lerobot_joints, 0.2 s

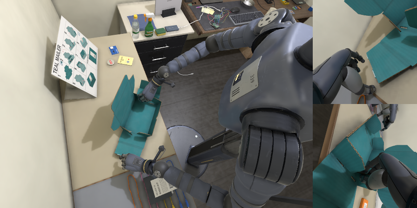R joints 27 31 -69 82 68 -24 -83, 470 -52 866, 53 11 -84, -20 98 0, 0, tips 16 41 123, 22 54 125, 1 51 125, -12 50 120, -28 50 109. L joints -28 18 -3 98 -25 -19 33, 384 324 855, 30 20 -93, -95 5 -30, 49, tips 15 -4 124, 15 -91 125, 6 -44 74, -10 -40 66, -22 -39 60. Torso joints 922. Base. Camera 313 380 1747, 6 -44 -90, -92 -38 12
{"right_j1.pos": 27.5, "right_j2.pos": 31.5, "right_j3.pos": -69.0, "right_j4.pos": 82.1, "right_j5.pos": 68.3, "right_j6.pos": -24.4, "right_j7.pos": -83.4, "right_grip.pos": 0, "right_thumb_x.pos": 15.9, "right_thumb_y.pos": 41.1, "right_thumb_z.pos": 123.2, "right_index_x.pos": 21.7, "right_index_y.pos": 53.6, "right_index_z.pos": 125.2, "right_middle_x.pos": 1.4, "right_middle_y.pos": 50.7, "right_middle_z.pos": 124.7, "right_ring_x.pos": -12.4, "right_ring_y.pos": 50.4, "right_ring_z.pos": 120.1, "right_little_x.pos": -27.5, "right_little_y.pos": 49.6, "right_little_z.pos": 109.3, "left_j1.pos": -27.6, "left_j2.pos": 17.9, "left_j3.pos": -2.8, "left_j4.pos": 98.2, "left_j5.pos": -24.6, "left_j6.pos": -19.1, "left_j7.pos": 32.5, "left_grip.pos": 51, "left_thumb_x.pos": 15.2, "left_thumb_y.pos": -3.5, "left_thumb_z.pos": 124.0, "left_index_x.pos": 14.9, "left_index_y.pos": -90.6, "left_index_z.pos": 125.3, "left_middle_x.pos": 6.2, "left_middle_y.pos": -43.7, "left_middle_z.pos": 74.1, "left_ring_x.pos": -9.9, "left_ring_y.pos": -39.9, "left_ring_z.pos": 65.9, "left_little_x.pos": -21.6, "left_little_y.pos": -39.0, "left_little_z.pos": 59.5, "t1.pos": 922.0, "forward.pos": 0.0, "left.pos": 0.0, "turn_left.pos": 0.0}

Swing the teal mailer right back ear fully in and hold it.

{"right_j1.pos": 25.0, "right_j2.pos": 31.9, "right_j3.pos": -69.6, "right_j4.pos": 81.8, "right_j5.pos": 67.6, "right_j6.pos": -18.0, "right_j7.pos": -87.1, "right_grip.pos": 0, "right_thumb_x.pos": 18.1, "right_thumb_y.pos": 73.3, "right_thumb_z.pos": 106.1, "right_index_x.pos": 19.3, "right_index_y.pos": 31.0, "right_index_z.pos": 113.5, "right_middle_x.pos": 5.5, "right_middle_y.pos": 38.0, "right_middle_z.pos": 117.3, "right_ring_x.pos": -12.1, "right_ring_y.pos": 49.6, "right_ring_z.pos": 119.8, "right_little_x.pos": -27.4, "right_little_y.pos": 49.6, "right_little_z.pos": 109.3, "left_j1.pos": -27.5, "left_j2.pos": 18.0, "left_j3.pos": -2.8, "left_j4.pos": 98.2, "left_j5.pos": -24.6, "left_j6.pos": -19.1, "left_j7.pos": 32.5, "left_grip.pos": 51, "left_thumb_x.pos": 15.2, "left_thumb_y.pos": -3.2, "left_thumb_z.pos": 124.0, "left_index_x.pos": 15.0, "left_index_y.pos": -90.3, "left_index_z.pos": 125.1, "left_middle_x.pos": 6.2, "left_middle_y.pos": -44.1, "left_middle_z.pos": 74.2, "left_ring_x.pos": -10.0, "left_ring_y.pos": -40.0, "left_ring_z.pos": 66.4, "left_little_x.pos": -21.3, "left_little_y.pos": -39.1, "left_little_z.pos": 59.9, "t1.pos": 921.9, "forward.pos": 0.0, "left.pos": 0.0, "turn_left.pos": 0.0}
